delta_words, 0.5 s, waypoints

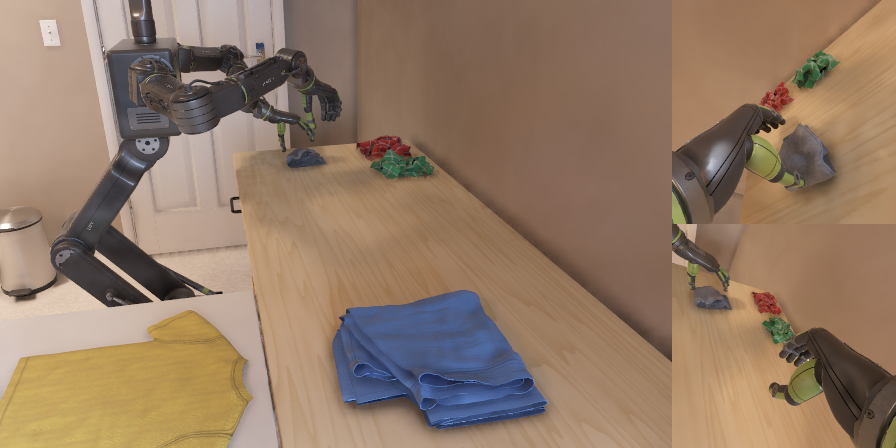R -52 392 1564, 9 98 15, 54 -17 83, 43, tips 15 18 124, 21 76 125, 4 76 125, -12 76 122, -28 78 109. L -143 565 1944, 31 95 7, -94 31 -16, 89, tips 15 5 125, 21 -98 126, 4 -99 125, -13 -98 121, -28 -99 105. Base. Camera 1423, -1 41 91, 100 2 0

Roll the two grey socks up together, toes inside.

R right 0t500500500i500501500m500501500r500500500l500500500 L right 1 down 44 away 2 ccw 2 tipleft 1 open 3t500501500i500497500m500499500r500498500l500499500 B500500500
